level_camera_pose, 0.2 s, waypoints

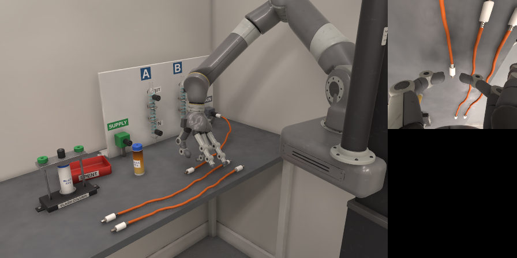R -14 530 1096, -8 98 -18, 70 -7 -71, 30, tips 0 -28 158, 30 125 157, 0 25 160, -30 125 157. Base. Camera 581, -1 35 94, 100 2 0
R497633524492598482570493429030t500500500i500500500m500500500r500500500 B500500500

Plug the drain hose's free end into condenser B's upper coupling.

R497634524491598482569493428030i500499500m500501500
